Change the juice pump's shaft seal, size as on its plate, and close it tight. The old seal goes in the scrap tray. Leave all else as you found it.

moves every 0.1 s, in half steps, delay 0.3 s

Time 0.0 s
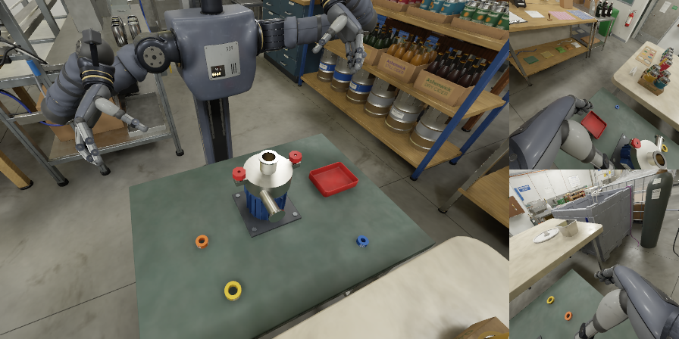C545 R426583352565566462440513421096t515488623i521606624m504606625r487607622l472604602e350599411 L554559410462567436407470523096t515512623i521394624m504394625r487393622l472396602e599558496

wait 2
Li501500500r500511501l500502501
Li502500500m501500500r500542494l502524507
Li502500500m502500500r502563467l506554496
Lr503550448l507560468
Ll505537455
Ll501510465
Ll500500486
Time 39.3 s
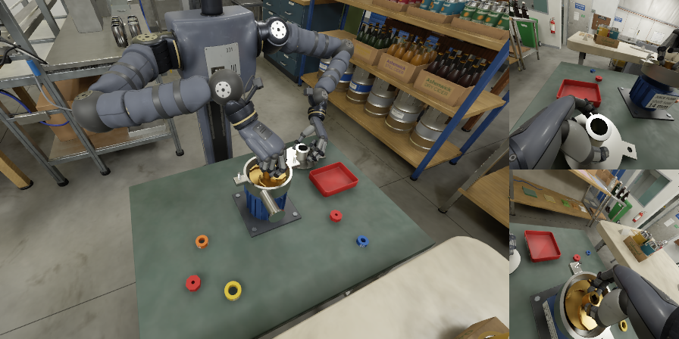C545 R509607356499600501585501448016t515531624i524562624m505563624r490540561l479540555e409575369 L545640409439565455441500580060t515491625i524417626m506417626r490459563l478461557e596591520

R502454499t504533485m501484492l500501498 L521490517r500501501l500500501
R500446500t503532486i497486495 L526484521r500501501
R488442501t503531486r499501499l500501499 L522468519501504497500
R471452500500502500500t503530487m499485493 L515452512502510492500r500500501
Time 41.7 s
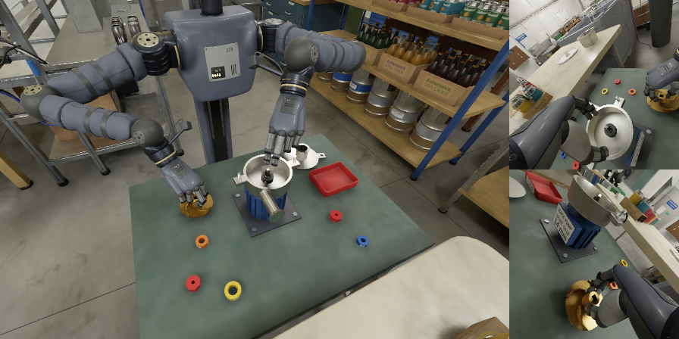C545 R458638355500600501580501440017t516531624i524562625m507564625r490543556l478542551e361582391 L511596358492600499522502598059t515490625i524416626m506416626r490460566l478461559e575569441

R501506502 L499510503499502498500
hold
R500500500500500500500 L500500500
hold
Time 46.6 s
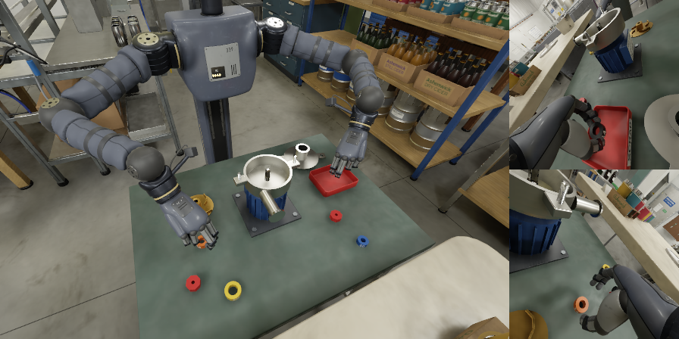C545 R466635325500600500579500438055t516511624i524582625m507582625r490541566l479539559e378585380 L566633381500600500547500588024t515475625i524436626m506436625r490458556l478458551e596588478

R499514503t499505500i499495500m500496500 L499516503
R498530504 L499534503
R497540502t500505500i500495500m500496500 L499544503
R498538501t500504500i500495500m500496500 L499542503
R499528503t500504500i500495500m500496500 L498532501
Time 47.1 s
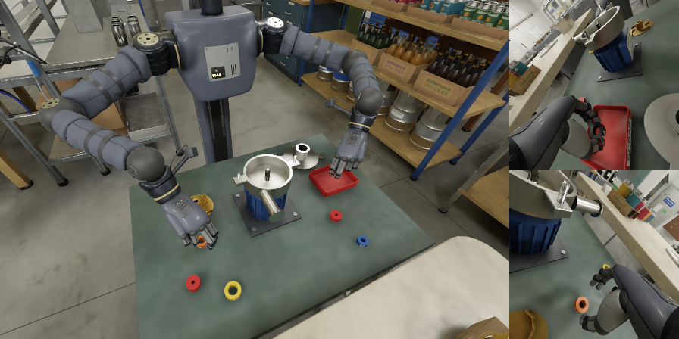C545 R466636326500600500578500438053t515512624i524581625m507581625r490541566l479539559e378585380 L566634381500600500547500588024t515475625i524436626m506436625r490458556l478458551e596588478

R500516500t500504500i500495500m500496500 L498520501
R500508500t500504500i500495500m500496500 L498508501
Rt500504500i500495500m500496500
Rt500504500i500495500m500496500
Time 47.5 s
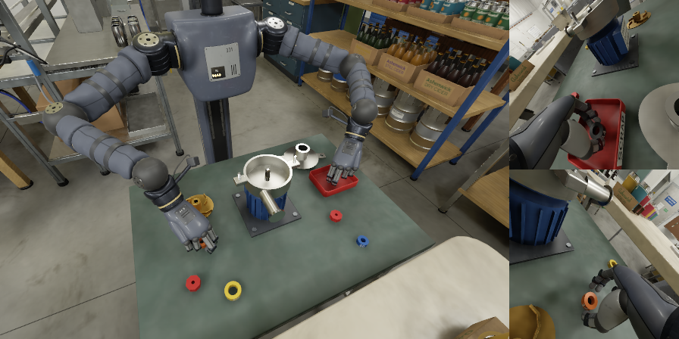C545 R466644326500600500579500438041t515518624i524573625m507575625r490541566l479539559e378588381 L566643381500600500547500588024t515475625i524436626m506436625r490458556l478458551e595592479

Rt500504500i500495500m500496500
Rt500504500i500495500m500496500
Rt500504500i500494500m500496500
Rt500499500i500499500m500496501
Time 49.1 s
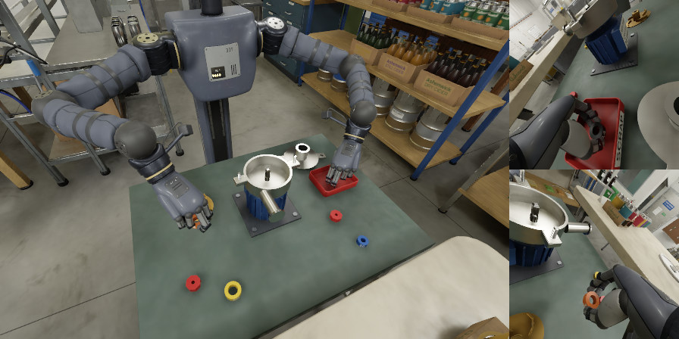C545 R467617327500600500580500440024t514526624i524563626m506566625r490540560l479540554e378579379 L566644381500600500547500588024t514475625i524436626m506436625r490458556l478458551e595592479

R582452554501496502500i497487496r499501499l500501499e561472476
R588470559501496502500e567480477
R591482560500496500500e564484481
R591488560499496498500r500501499l500501499
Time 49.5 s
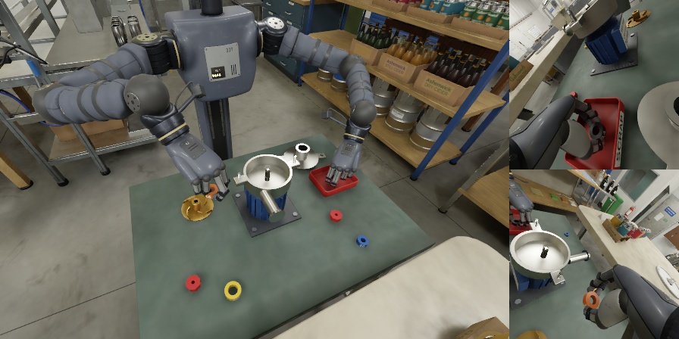C545 R479599335500600500582500443024t514526624i524563626m506566625r491541557l479540552e386573375 L566644381500600500547500588024t514475625i524436626m506436625r490458556l478458551e595592479

R588496559502496499500
R570512547502496499500
R544528530
R522528514500498500500
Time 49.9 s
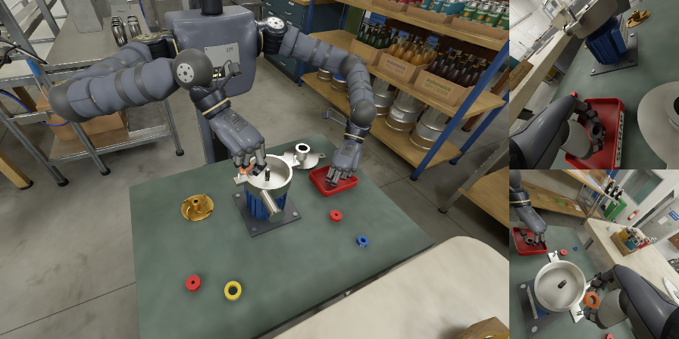C545 R498594348500600500584500445024t515526624i524564626m506566625r490542556l478542552e401569370 L566644381500600500547500588024t514475625i524436626m506436625r490458556l478458551e595592479

R505522504
hold
hold
Lm500511496r500499500
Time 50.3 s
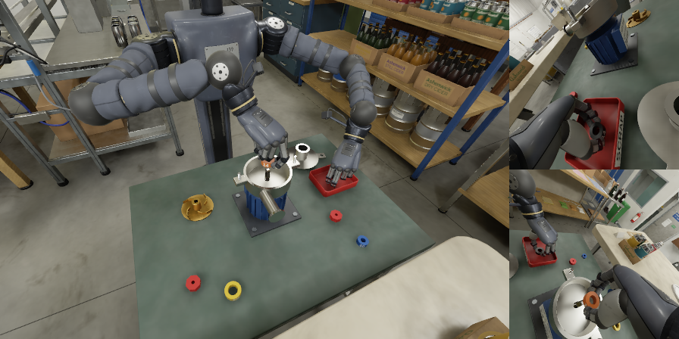C545 R509598355500600500585500447024t515526624i524564626m506566625r490543556l478542551e410570369 L566644381500600500547500588024t514475625i524436626m506436625r490458556l478458551e595592479

R500500500
R500502500
R501510502
R502520503
R501526502
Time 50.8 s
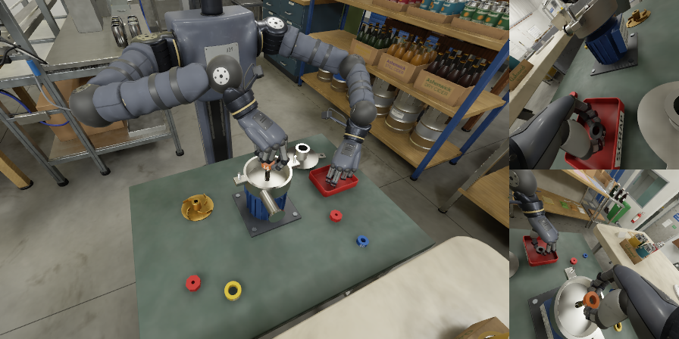C545 R509600356500600500585500447024t515526624i524564626m506566625r490543556l478542551e410571369 L566644381500600500547500588024t514475625i524436626m506436626r490457556l478458551e595592479

R500526500
R500524500
R500524500
R500524500
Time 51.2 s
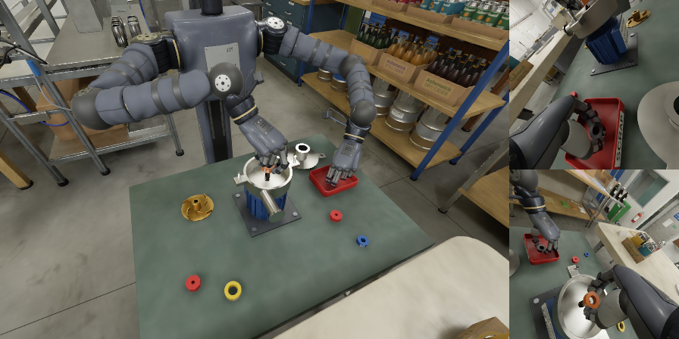C545 R510604356500600500585500447024t515526624i524564626m506566625r490543556l478542551e410573369 L566644381500600500547500588024t514475625i524436626m506436626r490457556l478458551e595592479

R500522500
R500520500e496502501
R500520500
R500516500
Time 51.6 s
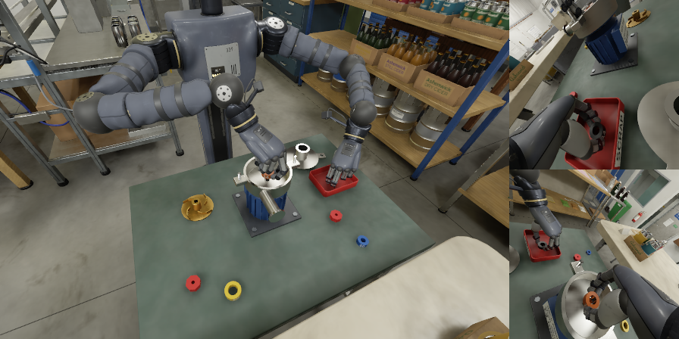C545 R510610356500600500585500447024t515526624i524564626m506566625r490543556l478542551e409576369 L566644381500600500547500588024t514475625i524436626m506436626r490457556l478458551e595592479

R500514500
hold
R500502500
hold
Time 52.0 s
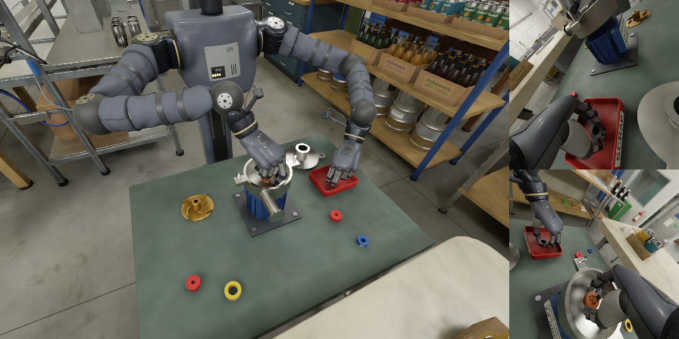C545 R510613356500600500585500447024t515526624i524564626m506566625r490543556l478542551e409577369 L566644381500600500547500588024t514475625i524436626m506436626r490457556l478458551e595592479

hold
R500500500t502512497i499493498m500495498 L500500500t501488497i499507498m500506498
R500498500t500499500i500499500m500499500 L500498500t501500500i500501500m500501500
Rt500499500i500502500m500501500 Lt500501500i500498500m500499500
Rt500498500i500503500m500503500 Lt500502500i500497500m500497500
R500492500t500498500i500504500m500504500 L500492500t500503500i500496500m500496500
R500482500t500493500i500510500m500508500r500499502l500499501 L500482500t500506500i500491500m500491500r500501502l500501501
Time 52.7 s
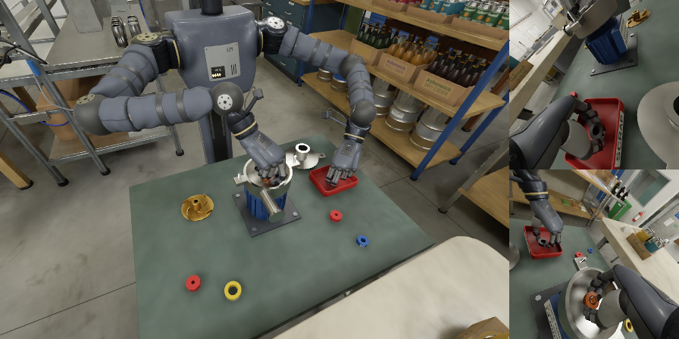C545 R510614356500600500585500447025t515524624i524564626m506566625r490543556l478542551e409577369 L566644381500600500547500588026t515476625i524436626m506436626r490457556l478458551e595592479

R500468500t500492500i500512500m500509500r500497503l501498505 L500468500t500513500i500484500m500484500r500500504l501503503
R500454500r500498506l500499503 L500458500t500516499i500481499m500481499r500501504l501502505
R498442501r500499504l501498505 L501460504499492510500t500511499
R493438500r500500503l501499504 L501468509501482519500i500493500r500503504
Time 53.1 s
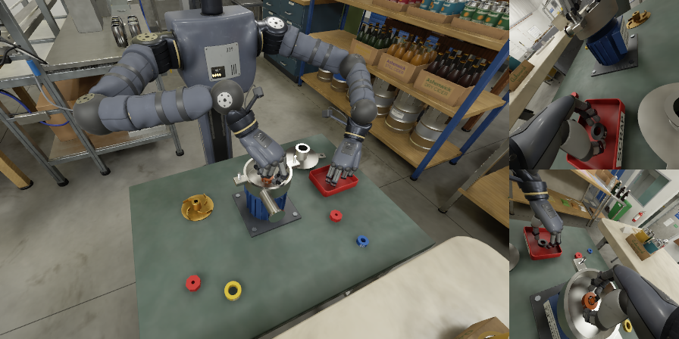C545 R510612356500600500585500447035t514521625i524570626m506571625r490542556l478542551e409576369 L566642381500600500547500588035t515480625i524430626m506430626r490457556l478459551e595592479

R464446500500504500500t501500500r500500502 L498478518501476523500r500502504l500500502
R428458500500506500500r500500502l500500502 L494486523499474524500m501499500r500501504
R402478498500506500500r500500502e410492517 L490492528501474526500r500500502l500500502
R392496497500506500500r500500502l500500501e401498525 L490492531501474526500r500500502
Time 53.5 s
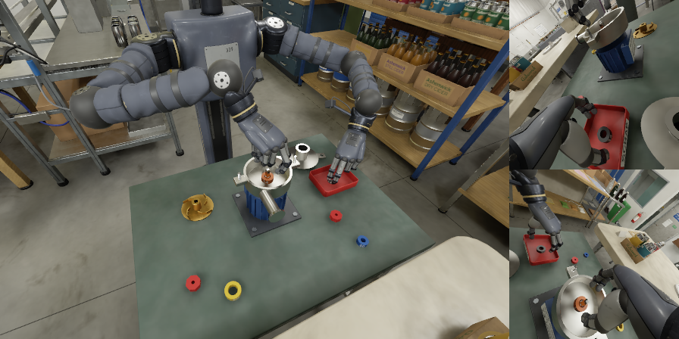C545 R509600356500600500585500447048t514515625i524579626m506578625r490540562l479539557e410571369 L566634382493600500541503591068t515495624i524412625m506412625r490459561l478461556e596589481

R393510499r500500502e401506532 L491496533501474526500l501500502
R396518500500504500500 L490500536501476526500
R400528497500506500500 L491500537502476525500
R402540498501506502500 L490500538502476525500
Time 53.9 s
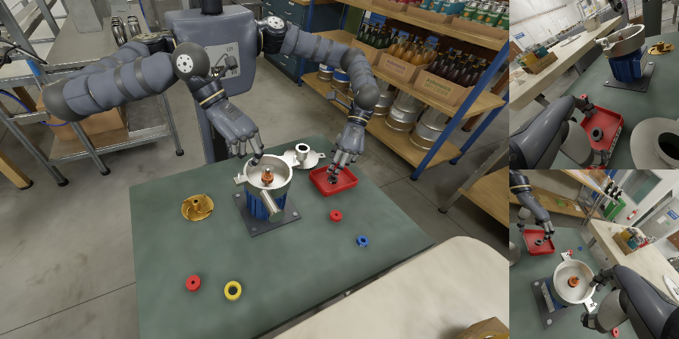C545 R490595355500600500582500443048t515515625i524579626m506578625r490540565l478539559e392569373 L563631388474597497522509597069t515495624i524411626m507411625r490460565l478461558e598590491

R415558499501506502500 L487500538499474524500
R434576498500506500500 L487502538499474524500
R460592498500506500500 L490504538501476526500
R483598499 L490504538501476526500
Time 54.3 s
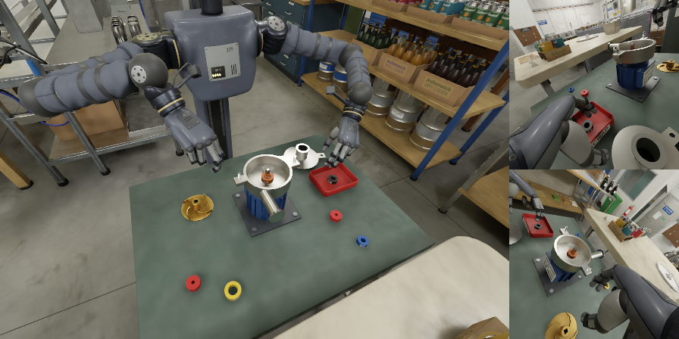C545 R468601355500600500580500440048t515515625i524579626m506578625r490540566l479539559e371573383 L561631396457590491501510599069t515495624i524411626m507411625r490460566l479461559e599589502

R496590501501504502500 L488504537502474525500
R500572500 L488504537502474525500
R500548500500502500500 L488504539501476526500
R500526500 L487502538499476524500
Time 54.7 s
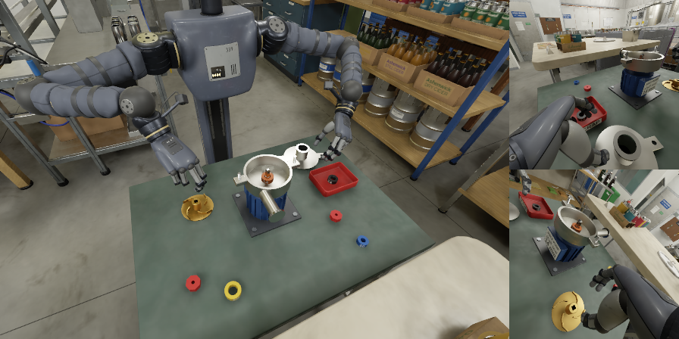C545 R458620355500600500578500437048t515515625i524579626m506578625r490540566l479539559e361577391 L557631404444581481480509598069t515495624i524411626m507411625r490460566l479461559e598586514

R500510500 L490502528501482519500
L493502519501488512500
hold
L498500501
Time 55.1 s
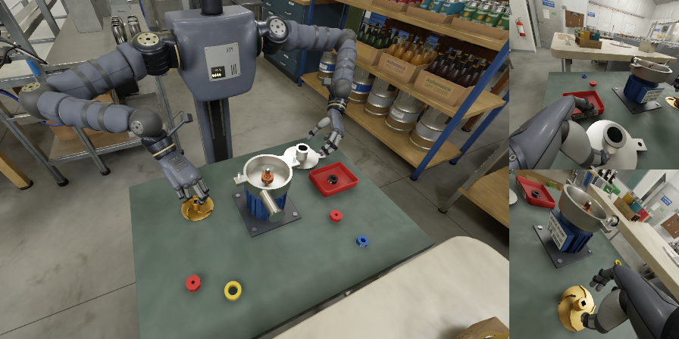C545 R458631355500600500577500436048t515515625i524579626m506578625r490540566l479539559e361581391 L554631411435569470460503592069t515495624i524411626m507411625r490460566l479461559e597582524

hold
hold
R500514500e502498499
R500528500
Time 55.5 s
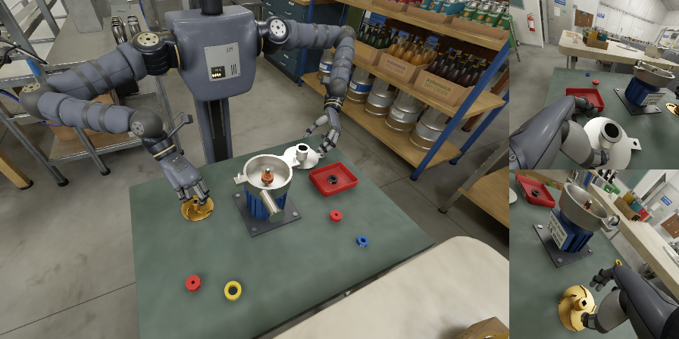C545 R458632355500600500577500436048t515515625i524579626m506578625r490540566l479539559e361581391 L553632414433566466455500589069t515495624i524411626m507411625r490460566l479461559e596580527

R499536498
R497536499
R497526499
R500516500
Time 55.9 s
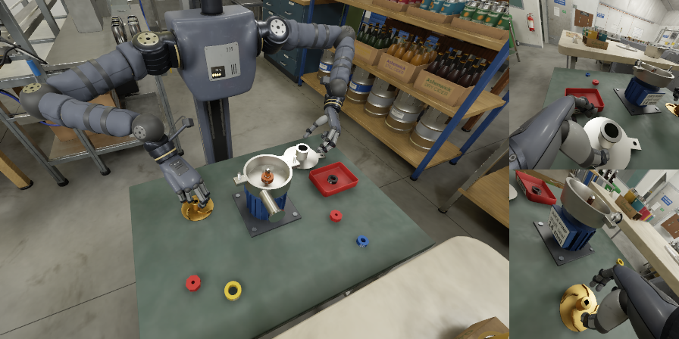C545 R458636355500600500577500436048t515515625i524579626m506578625r490540566l479539559e361581391 L553631414433566466455500590069t515495624i524411626m507411625r490460566l479461559e596580526

R500508500
hold
hold
hold
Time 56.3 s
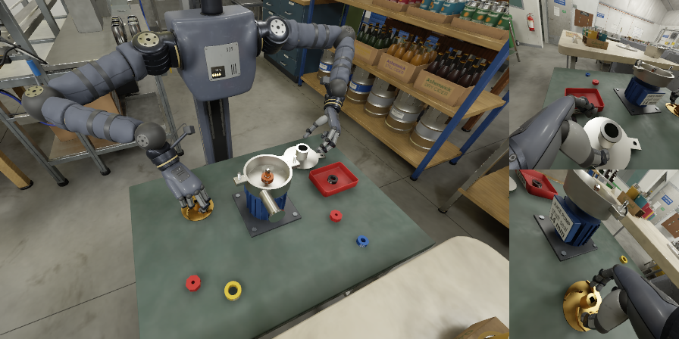C545 R458641354500600500577500436048t515515625i524579626m506578625r490540566l479539559e362583391 L553632414433566466455500590069t515495624i524411626m507411625r490460566l479461559e596580526

R500502500t500509500i500490499m500492500
R500506500t500512500i500487499m500488500
Rt500512500i500487500m500488500
Rt500511500m500490500
Rt500504500i500495500m500495500
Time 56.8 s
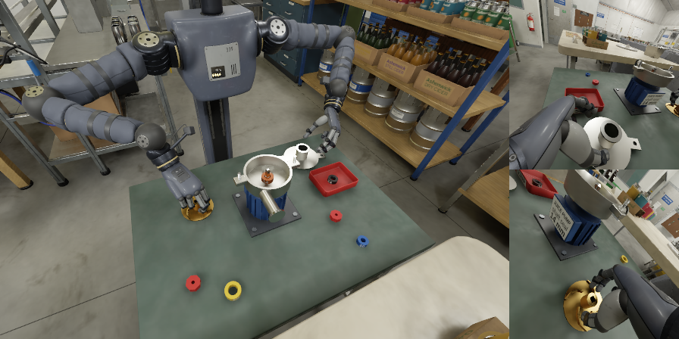C545 R458641354500600500577500436039t515519625i524573625m506574625r490540566l479539559e362583391 L553632414433566466456500590069t515495624i524411626m507411625r490460566l479461559e596580526

Rt500502499i500498499m500499499
Rt501517494i499491497m500493496r500501498l500500499
R500498500t503531487i497485494m500487493r500500497l501500497
R501484502t505537482i497481492m499483492r500500497
R501466502r500500497l501501497
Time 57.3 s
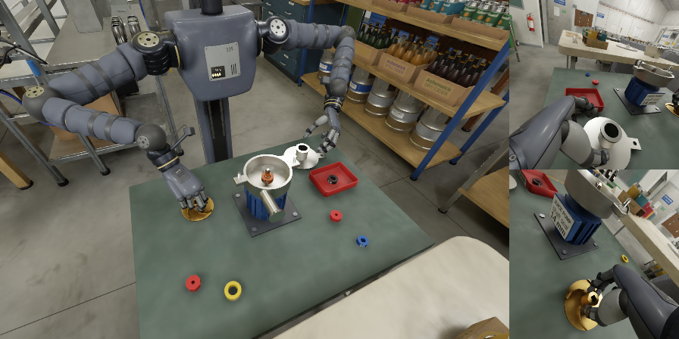C545 R458642355500600500577500436021t515528625i524564626m506564625r490540566l479539559e362583391 L553632414433566466456500590069t515495624i524411626m507411625r490460566l479461559e596580526

R500444500t505536483i497479492m499482492r500500497
R500424500500498500500r500500497l500500498
R504406499500496500500t504534484r500500497l500500498
R513394501500496500500t504532486i495480493m501485493l500500498
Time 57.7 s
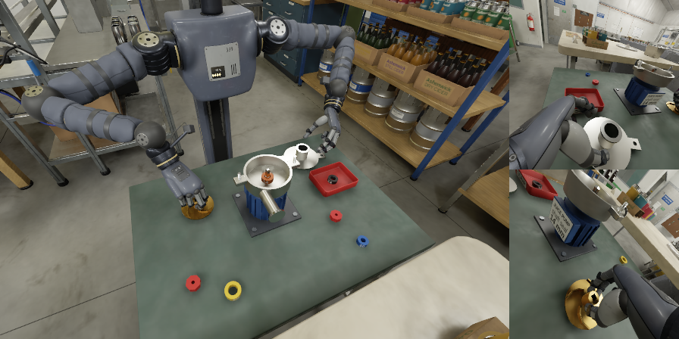C545 R458639355500600500577500436016t515532623i525563625m505562624r490540562l479540556e361582391 L553632414433566466456500590069t515495624i524411626m507411625r490460566l479461559e596580526

R526392502500494500500t503529488i495482493m501486494r500501497l500501498e527472475
R539396500500494500500t503527489i496483493m501488494l500501498e537470466
R556404501500494500500t503524491i497485495m500489495e558470454
R572416500500496500500t502522492r499501499l500501499
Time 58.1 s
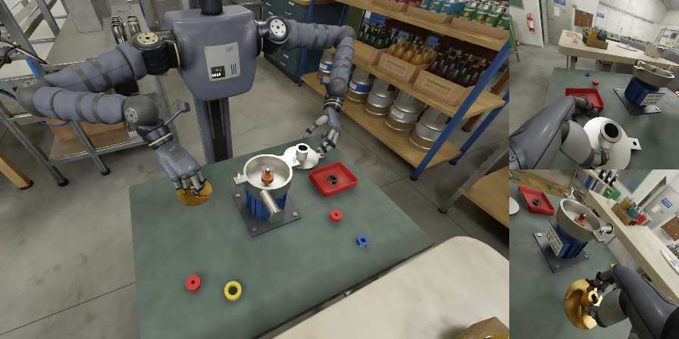C545 R459619355500600500578500437016t515532624i525563625m505562624r490540559l479540553e362578390 L553631414433566466456500590069t515495624i524411626m507411625r490460566l479461559e596580526

R587432500500496500500t502521492m500490495 L500498500
R598446502500496500500t502521493m500490496r500502499
R603460503500496500500
R605470502500496500500t503523491m500490495
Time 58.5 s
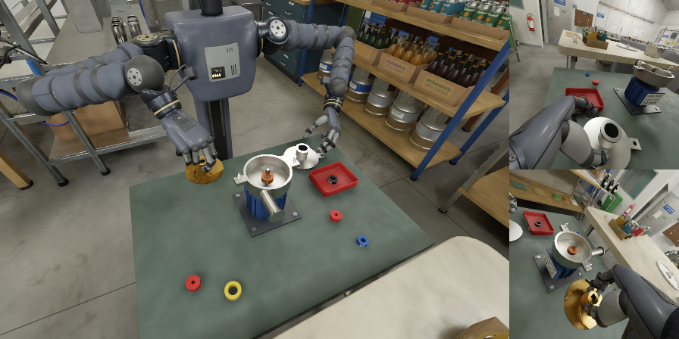C545 R470599355500600500581500441016t515531624i525563626m505562625r490541557l478541552e374571381 L553632414433566466456500590069t515495624i524411626m507411625r490460566l479461559e596581527

R608480503499494498500t503524491e603482474
R603490503499494498500e593482484
R573518502499496498500t503527490i496484494m500488495
R539544500499496498500t504528489i496483494
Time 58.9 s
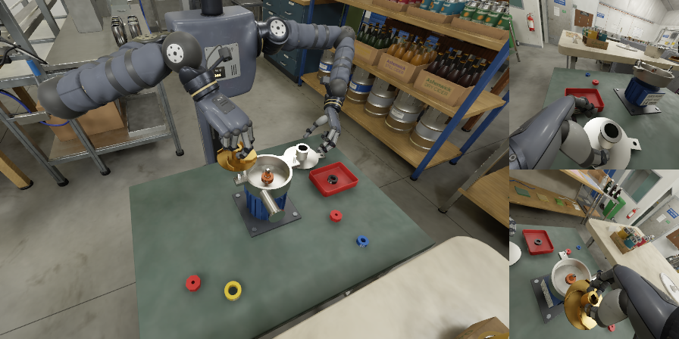C545 R493590355499600501582501443017t515530624i525563626m505562625r490543556l478542551e396567372 L553631414433566466455500590069t515495624i524411626m507411625r490460566l479461559e596581527

R512542499i496483493
R499526498t503527489
R497510499t503526490i497483494
hold
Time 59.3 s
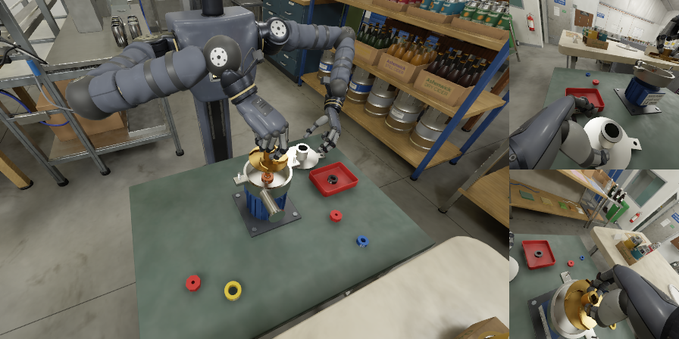C545 R509593356500600500585500447016t515531624i524563626m505562625r490543556l478542551e411567369 L554632414433566466455500590069t515495624i524411626m507411625r490460566l479461559e596581527

hold
Rt503525491i497484494m501489495
hold
Rt503523491i496485494m500490495
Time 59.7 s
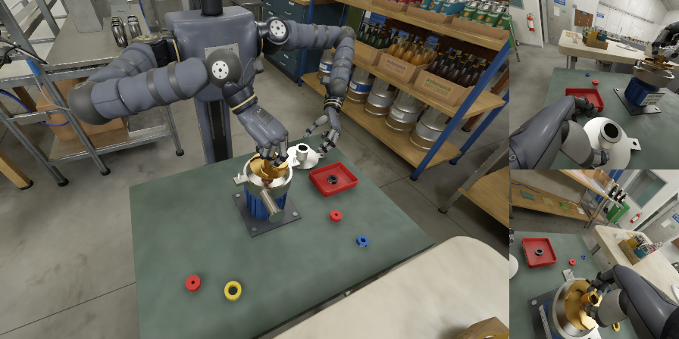C545 R509597355500600500585500447016t515531624i525563626m505561625r490543556l478542551e410569369 L553631414433566466456500590069t515495624i524411626m507411625r490460566l479461559e596581527

Rt503522492m500491496
R498496501
R498496501t503524491m500490495
Rt503526490i497483494m500489495
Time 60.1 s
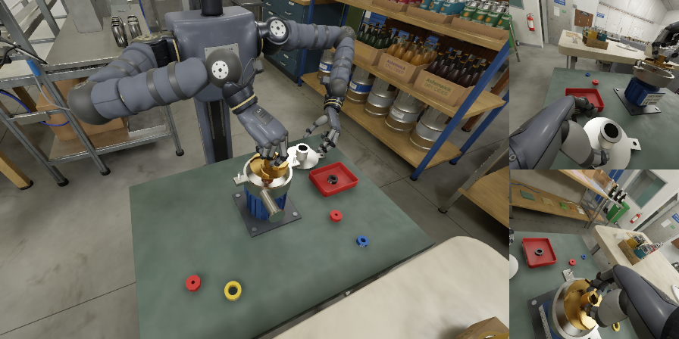C545 R509597355500600500585500447017t515530624i525563625m506562625r490543556l478542551e410569369 L553631414433566466456500590069t515495624i524411626m507411625r490460566l479461559e596581527

hold
Rt503527490
R498502501497502499500t503526490
R497510502495506496500
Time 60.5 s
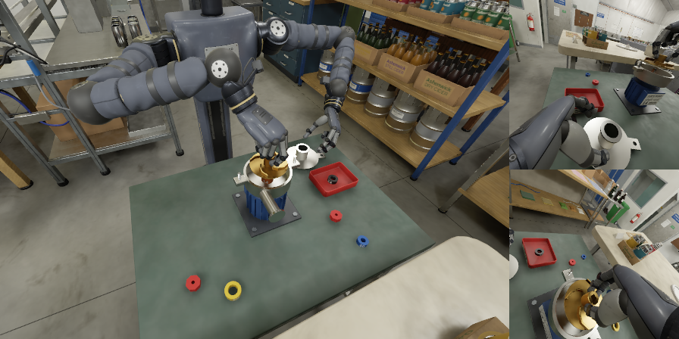C545 R509597355500600500585500447017t516530624i523563625m505562625r490543556l478542551e410569369 L553631414433566466456500590069t515495624i524411626m507411625r490460566l479461559e596581527

R495518503494506494500
R497520502
R498520501t502525490
R501518502
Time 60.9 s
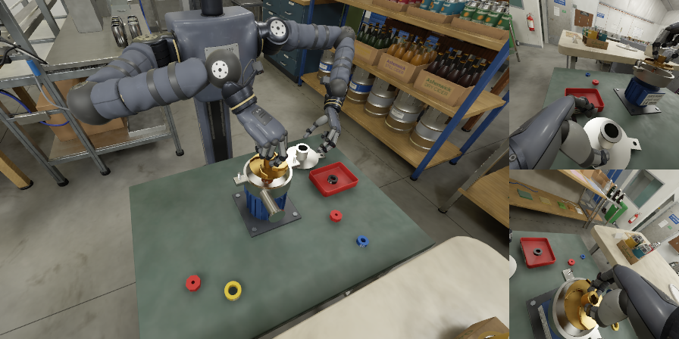C545 R509598356502600498584498445017t516531624i523563626m505562625r490543556l478542551e409570369 L553631414433566466456500590069t515495624i524411626m507411625r490460566l479461559e596581527

R500518500
R500516500
R498518501
R500522500
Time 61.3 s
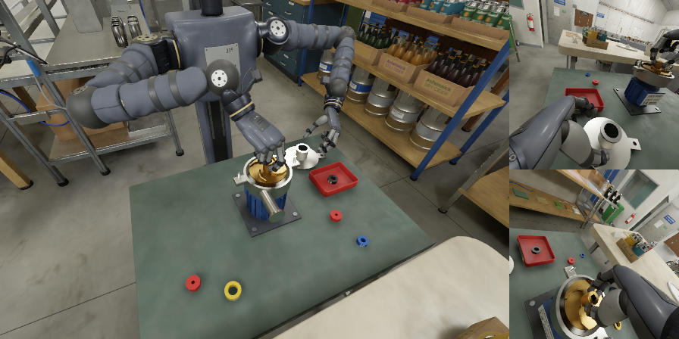C545 R509602356503600497583496444017t515531624i523563626m505562625r490543556l478542551e408572369 L553631414433566466456500590069t515495624i524411626m507411625r490460566l479461559e596581527

R500522500t502526490
R500520500
R500516500 L500500500
hold
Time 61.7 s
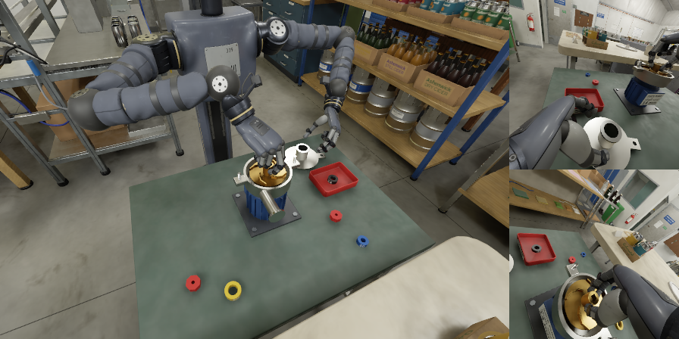C545 R509605356503600496583495444017t515531624i523563625m505562625r490543556l478542551e407574369 L553631414433566466456500590069t515495624i524411626m507411625r490460566l479461559e596581527

R500506500
R500500500 L502500499501500502500
R500496500
R500492500 L500500500
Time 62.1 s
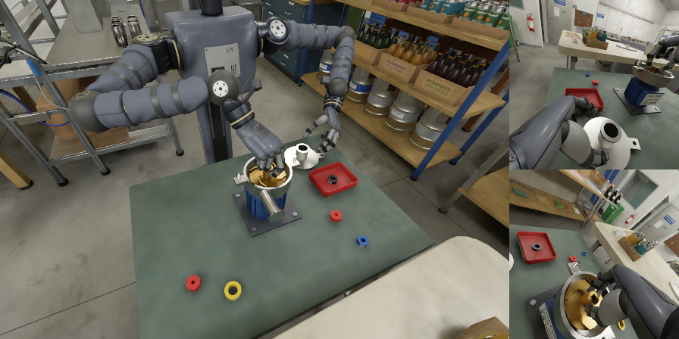C545 R509607356503600496583495444017t515531624i523563625m505562625r490543556l478542551e407575369 L553631414433566466456501590069t515495624i524411626m507411625r490460566l479461559e596581527

R500490500
hold
hold
hold
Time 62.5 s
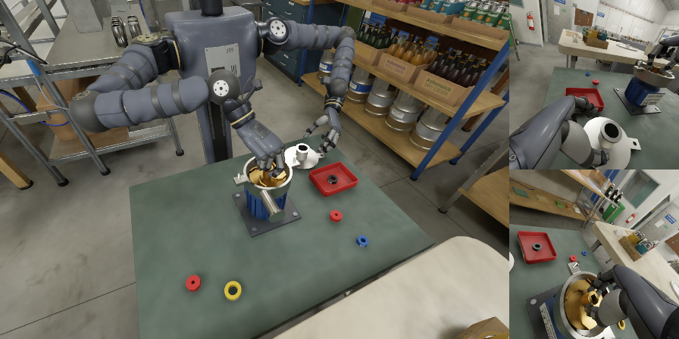C545 R509607356503600497583496444017t515531624i523563626m505562625r490543556l478542551e408575369 L553632414432566467456500590069t515495624i524411626m507411625r490460566l479461559e596581527

hold
Rt501513496i499491497m500494497 L492506498t500493501i500503500m500505501
R498492501t500501500i500499500m500499500 L483514492
Rt500499500i500502500m500502500 L472524487i500504500m500505500e505518475
R498492501t500498500i499503500m500503500 L468530485t500496500i500504500m500505500e503528472
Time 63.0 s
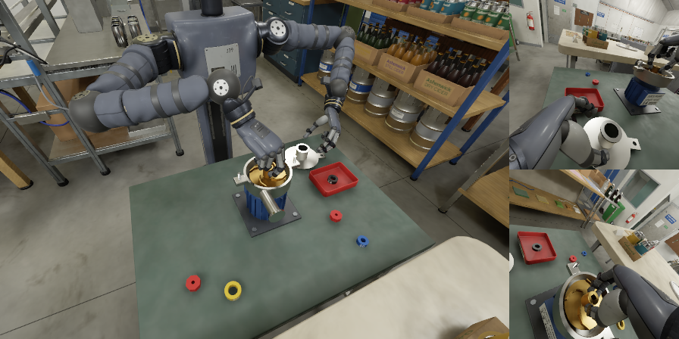C545 R509607356503600497583496444017t515531624i523563626m505562625r490543556l478542551e408575369 L553631414432566467456500590069t515495624i524411626m507411625r490460566l479461559e596581527

R498492501t500497500i499504500m500504500 L472524487i500504500m500505500
R498486501t500493500i500507500m500508500r500499502l500499501 L480520492t500497500i500504500m500505500
R501468502t500485500i500514500m500515500r500497503l500500503 L487514494t500497500i500505500m500506500
R498450497t500486500i500513499m501514500r500498506l500499504 L492508496t500496500i500505500m500506500
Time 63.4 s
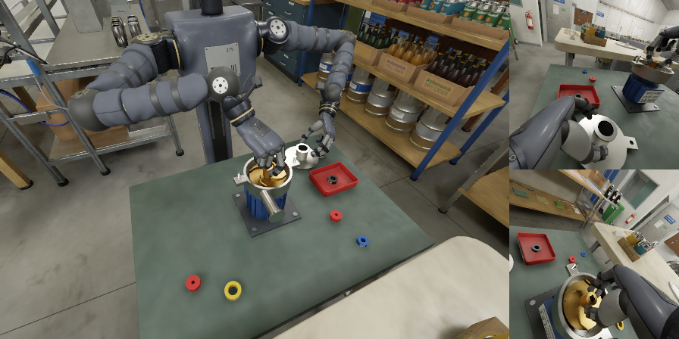C545 R509605356503600496583495444022t515528624i524566626m505564625r490543556l478542551e407574369 L548636411432566467456500590057t515488625i524415626m507417626r490460566l479461559e597585522

R483442478501502502500r500499504 L496504498t500496500i500505500m500506500
R464446457501504502500l501497504e481472503 Lt500496500i500506500m500506500
R449478435503506501500r500500502l501498503e463490506 Lt500496500i500506500m500506500
R438512421503506501500l501499503e452508508 Lt500500499i500506500m500501500
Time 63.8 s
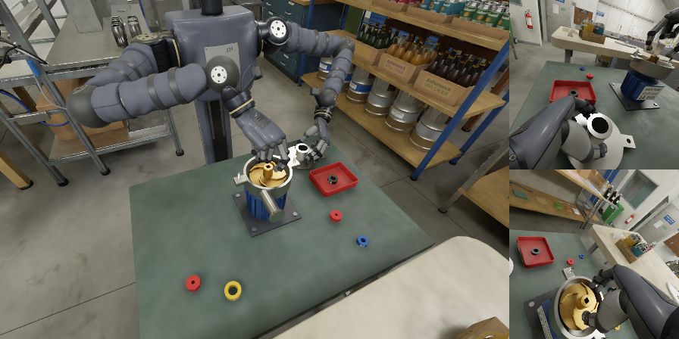C545 R509598355503600496583496444048t515515624i523579626m505578625r490540559l478541554e408571369 L545640409432566467456500590046t515484625i524421626m507425626r490460566l479461559e596589520

R436536418r500500502 Li500506500
R438544419501504502500r500500502 Li500507500
R439546420r500500502l500500501 Lt501492499i499504499m500506498
R441548422500504500500r500500502 L498496501t502479496i498508497m499511496r500500497l500500498
